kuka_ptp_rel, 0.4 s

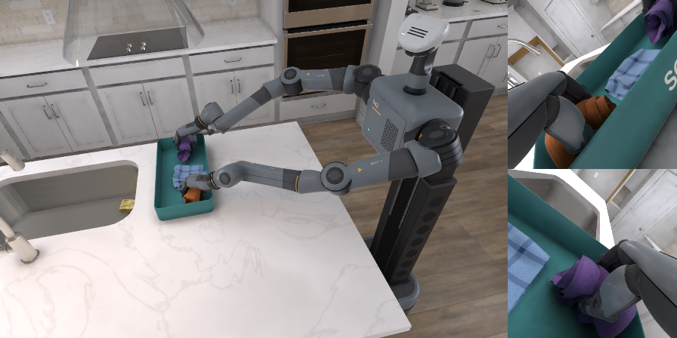R joints 74 50 -95 51 63 -22 52, 827 -375 46, 24 -3 -97, 96 -12 25, 23, tips 17 25 123, 25 64 125, 6 66 125, -14 59 121. L joints 67 1 -49 33 31 -26 24, 806 -89 37, 33 -17 -93, -82 44 -37, 26, tips 17 -24 124, 25 -66 125, 6 -66 124, -14 -61 121. Torso joints 692. Base. Camera 714 810 899, -12 -74 -66, -98 20 -5

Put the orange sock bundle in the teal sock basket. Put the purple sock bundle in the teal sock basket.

R: PTP_REL {A1 -0.26, A2 -0.76, A3 -0.03, A4 -1.11, A5 0.49, A6 0.36, A7 -0.53}
R: GRIP(21.2)
L: PTP_REL {A1 0.10, A2 -0.40, A3 -0.15, A4 -1.08, A5 0.37, A6 0.72, A7 -0.35}
L: GRIP(23.0)
